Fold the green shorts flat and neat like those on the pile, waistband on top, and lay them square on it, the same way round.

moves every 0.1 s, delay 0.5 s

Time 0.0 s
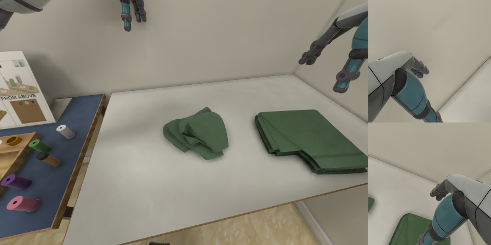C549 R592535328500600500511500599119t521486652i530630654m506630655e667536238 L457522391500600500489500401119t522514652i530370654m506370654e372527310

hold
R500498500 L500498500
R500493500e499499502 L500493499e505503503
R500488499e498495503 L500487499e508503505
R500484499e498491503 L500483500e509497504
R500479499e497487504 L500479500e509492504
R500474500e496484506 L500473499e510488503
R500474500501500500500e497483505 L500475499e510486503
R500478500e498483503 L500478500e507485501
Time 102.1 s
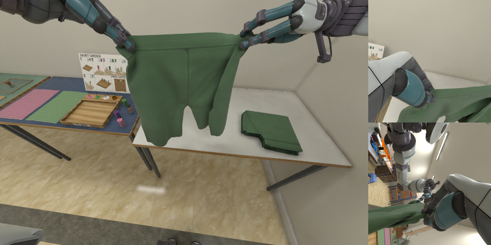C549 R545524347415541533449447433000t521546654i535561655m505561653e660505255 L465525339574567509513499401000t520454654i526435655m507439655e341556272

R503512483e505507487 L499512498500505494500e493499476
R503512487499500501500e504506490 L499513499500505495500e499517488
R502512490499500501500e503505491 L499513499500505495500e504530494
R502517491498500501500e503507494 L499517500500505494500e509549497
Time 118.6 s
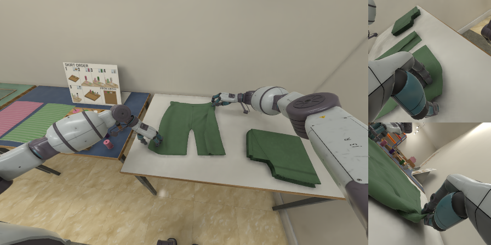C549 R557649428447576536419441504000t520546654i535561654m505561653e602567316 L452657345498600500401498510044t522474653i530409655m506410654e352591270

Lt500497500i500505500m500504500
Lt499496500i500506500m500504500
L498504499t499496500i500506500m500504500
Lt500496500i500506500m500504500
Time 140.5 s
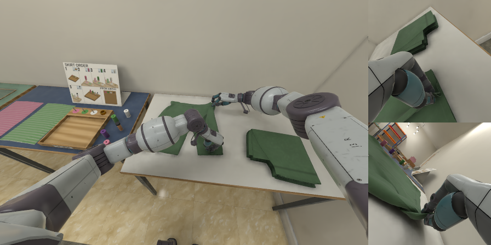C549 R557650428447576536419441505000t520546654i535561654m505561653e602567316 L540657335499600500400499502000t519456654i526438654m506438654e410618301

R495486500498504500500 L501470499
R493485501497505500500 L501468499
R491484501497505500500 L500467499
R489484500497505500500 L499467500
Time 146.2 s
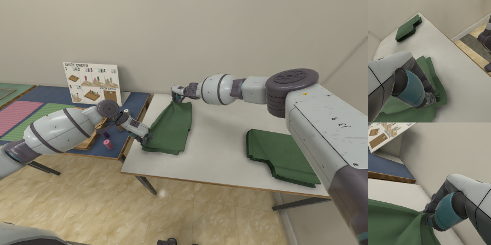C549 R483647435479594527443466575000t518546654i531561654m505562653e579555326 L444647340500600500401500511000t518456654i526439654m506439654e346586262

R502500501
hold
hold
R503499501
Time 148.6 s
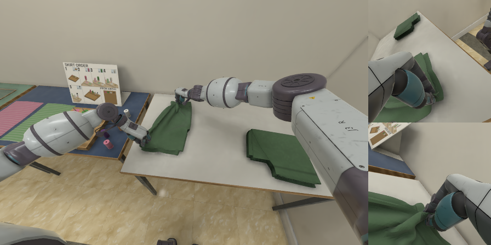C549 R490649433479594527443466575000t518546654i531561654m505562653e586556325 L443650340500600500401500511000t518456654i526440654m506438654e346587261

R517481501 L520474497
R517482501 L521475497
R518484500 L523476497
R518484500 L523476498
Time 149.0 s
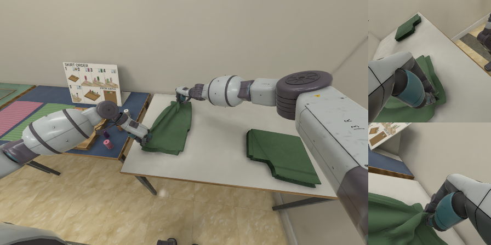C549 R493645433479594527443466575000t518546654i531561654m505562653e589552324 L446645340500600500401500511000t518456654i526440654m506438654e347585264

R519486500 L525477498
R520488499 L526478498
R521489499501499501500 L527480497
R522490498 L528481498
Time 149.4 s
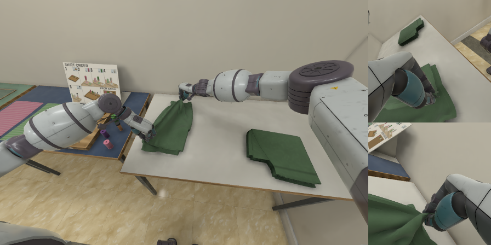C549 R499638433479594527443465575000t518546654i531561654m505562653e594544323 L454634339500600500401500511000t518456654i526440654m506438654e349586269

R523491499501499501500 L529481498
R522491499502499501500 L530482498
R523493498501499501500 L530483498
R523493498501499501500 L530483498
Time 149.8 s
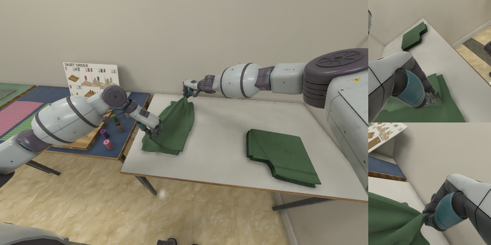C549 R506632432479594528443465575000t518546654i531561654m505562653e600538321 L465625339500600500401500511000t518456654i526440654m506438654e355589277

R523492498502499501500 L530483498
R523494497501498501500 L530484498
R523494498502498502500 L530484498
R519494498 L525487498
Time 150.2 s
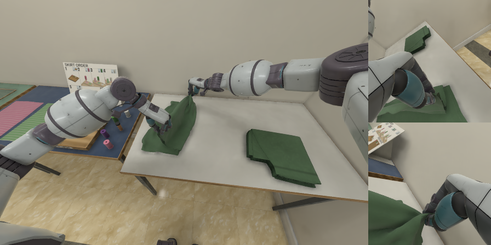C549 R516628432477593529443463573000t518546654i531561654m505562653e606534318 L477617338500600500401500511000t518456654i526440654m506439654e363592286

R503501499500500500500 L505497498
R485503502498501499500 L482506500
R474508502498501498500 L469513500e474493478
R473507503499501497500 L467514500
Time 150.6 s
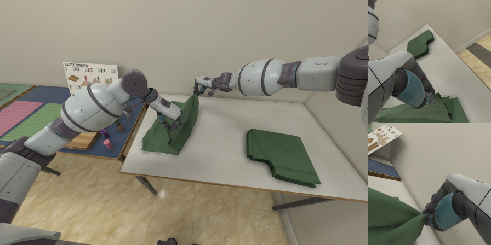C549 R525625431474592531442460571000t518546654i531561654m505562653e612531315 L489610338500600500401500511000t518456654i526440654m506439654e373594296

R477509503499502498500 L470514500
R479509503499502499500 L473515500
R481510503499501499500 L473515500
R479509504499501499500 L471516500
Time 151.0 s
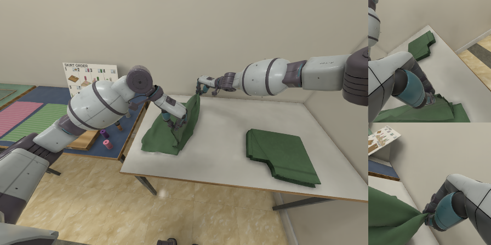C549 R524626431474592530442460571000t518546654i531561654m505562653e609532316 L488610337500600500401500511000t518456654i526440654m506439654e368593292

R478510503499501499500 L470518500
R479511503499501499500 L472519501
R482511503500501499500 L475520501
R484513503 L476521500
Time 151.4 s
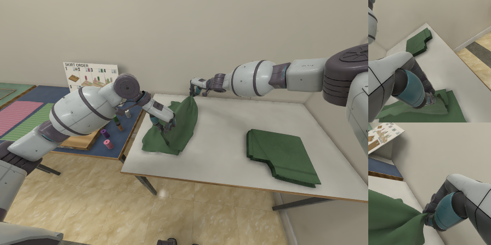C549 R514630432477593528443464573000t518546654i531561654m505562653e603536320 L476617338500600500401500511000t518456654i526440654m506439654e359590282

R486513503 L476523500
R485512503 L477524500
R486513503 L478525500
R487514504 L479525500
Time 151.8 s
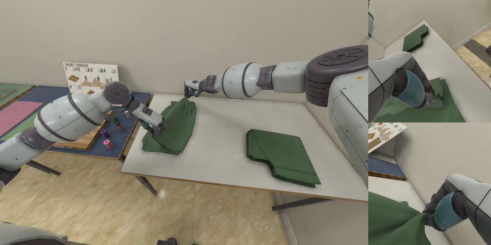C549 R504635433479594526443466575000t518546654i531561654m505562653e596540323 L464625338500600500401500511000t518456654i526440654m506439654e353588274

R488514503 L480525500
R490513503 L482525500
R493511503 L485523500
R495509503 L488519500
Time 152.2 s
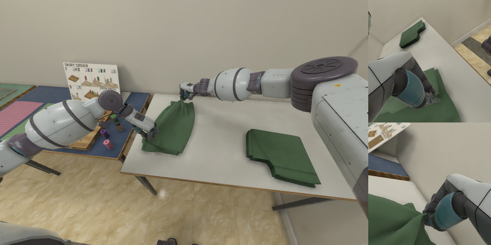C549 R497640433479594526443466575000t518546654i531561654m505562653e590547324 L453635339500600500401500511000t518456654i526440654m506438654e348586267

R497506502 L492513499
R500504502 L495508498
R502500503 L498504498
hold
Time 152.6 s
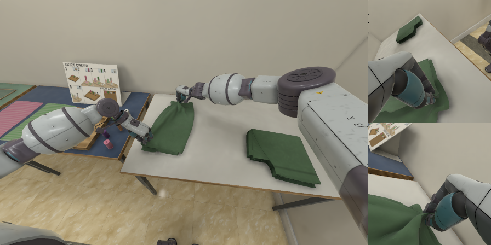C549 R491647433479594526443466575000t518546654i531561654m505562653e586553325 L445646339501600500401501511000t518456654i526440654m506438654e346586262

hold
hold
hold
R502500503500502499500 L499501498499500498500
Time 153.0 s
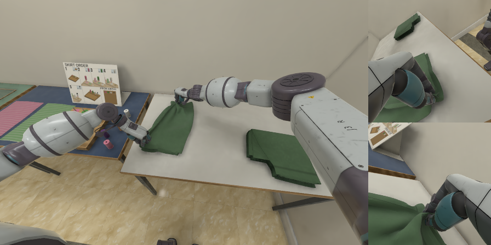C549 R489649434479594526443466575000t518546654i531561654m505562653e585556325 L442650340501600500401501511000t518456654i526440654m506438654e346586261

R501500503499503499500 L498501498499500495500
R500499503498504498500 L497502499499500492500
R500499503498505498500 L496502499498499490500e495497491
R499499503498506498500 L495502499498499489500
R499500503497506498500 L496502499499500489500
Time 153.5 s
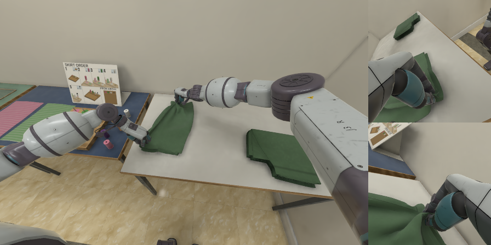C549 R489649434479594526444467576000t518546654i531561654m505562653e584556325 L442651340502600500401502511000t518456654i526440654m506438654e346586261

R499499503497506497500 L497502498498500489500
R499498503497506497500 L497502499498500489500
R499499503497506498500 L497503499498500488500
R499499504498506498500 L496503499498500488500
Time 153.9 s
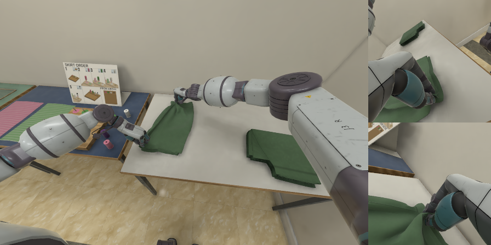C549 R488649434483596524448471581000t518546654i531561654m505562653e582556326 L442651340516599498402516510000t517456654i526440654m506438654e344586257

R499499503498506497500 L496503499498500489500
R499498503498506498500 L497503499499500490500
R500498503498505498500 L498502499499500491500
R500500503498503498500 L499502498498500494500
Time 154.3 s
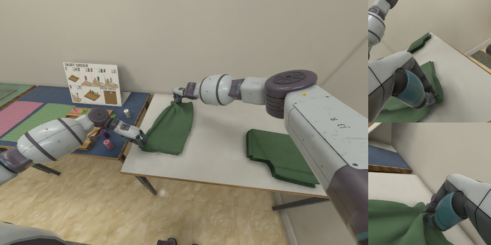C549 R487649434488597520455477586000t517546654i531561654m505562654e579554327 L441651340532595497406533510000t517456654i526440654m506438654e345589254

R500499503499502499500 L500501499499500497500
hold
L500501498
hold
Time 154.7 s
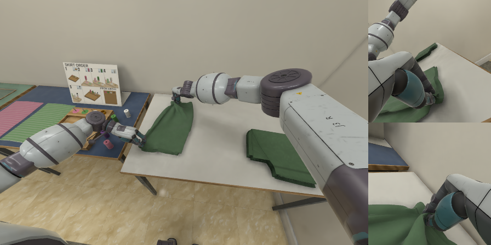C549 R486650434492598517461482590000t517546654i531561654m505562654e575554328 L440652340547588495412547510000t517456654i526440653m506438654e346594251

hold
R502500502t507529489i497483493m502493497 L500501499500500499500i502516493
Rt506518493i498493497m501500499 Lt506479492i503507497m500499498
Rt504498498i497511500m501512500 Lt504500498i502486502m499484501
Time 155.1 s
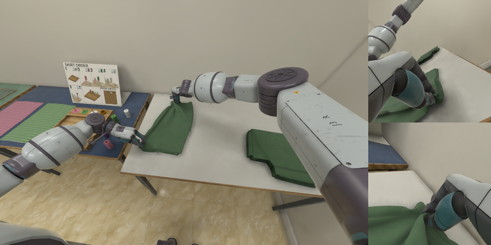C549 R486650435493599515462483591000t517546654i531561654m505562654e573553328 L440652340549587495414549509000t517456654i526440653m506438654e347595251

Rt503482500i497526502m500518501 L501500498499500500500t504517500i500472502m500478502
Rt504480501i499525500m500523501 Lt505521501i499476501m500483500
R501500500t502483500i498520499 Lt502516500i499483499m500487499
Rt500494500i499507499m500508500 Lt500505499m500494499
Rt500499500i499501500
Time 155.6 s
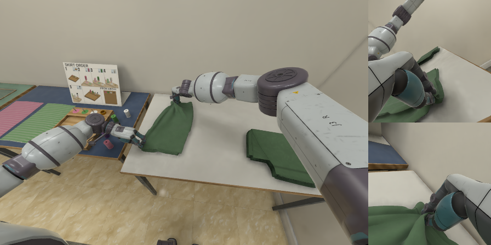C549 R486650435493599516462483591000t518546653i533562655m506564654e573553328 L440652340550587495414550510000t517454653i531440654m506435654e347595250

Rt500501500 Lm500499501
Ri500499500
hold
hold
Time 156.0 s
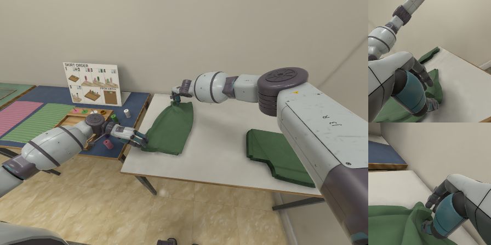C549 R486650435493598516463483591041t522527653i530589654m506588655e574553328 L440652339550587495414550509039t522473653i529414655m506413654e347595250

R500499500i500501500 Lt500501501i501499501m500499500
R500496500t500496500i500504500m500504500 L499497500t500505501i501495501m500496500
R500491500t500493500i500507500m500508500 L498493501t500508500i500492500m500492500
R500483500t500490500i500510500m500510500 L497487501t500510500i500490500m500490500
R500475500t500489500i500511500m500511500 L495481501t500510500i500490500m500489500e493487502
R501469500500501500500 L493474502500499501500t500507500
R503467499500502500500 L491469504500498501500
